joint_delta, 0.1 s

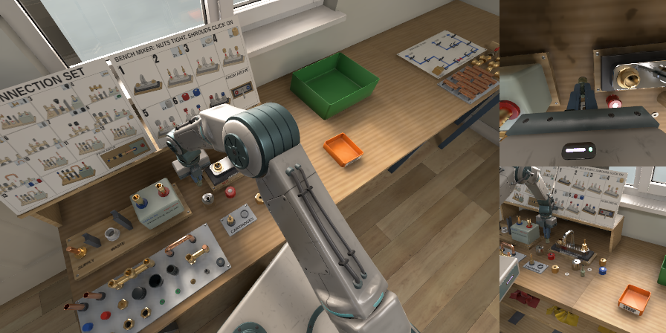R joints -72 58 14 78 -17 45 18, 154 605 74, 0 0 -100, 96 -28 0, 7. Torso joints 588. Base. Head 41 58. Camera -25 196 797, 40 35 -85, 66 -75 0

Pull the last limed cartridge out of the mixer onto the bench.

R490528494494496476508493 B500500500 E500500
